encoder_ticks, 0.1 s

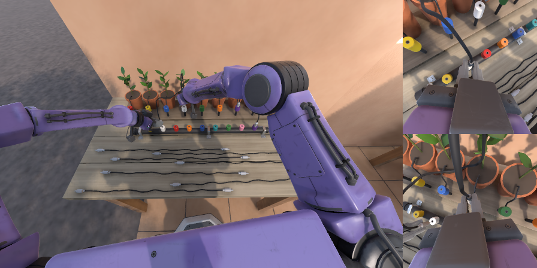R joints 119 -11 20 69 -37 -15 35, 703 -6 134, 60 23 -77, 35 -94 -1, 12. L joints 118 33 34 96 -38 -14 -25, 606 129 101, 41 -49 -77, -76 -65 0, 12. Torso joints 772. Base. Camera 121 -11 658, 57 -9 -82, -15 -99 0
3403,1923,2273,2833,1626,1881,2451,12,3387,2425,2432,3142,1611,1889,1765,12,772,0,0,2048

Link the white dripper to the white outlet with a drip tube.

3395,1918,2265,2829,1624,1885,2452,0,3377,2426,2435,3137,1609,1892,1759,0,772,0,0,2048
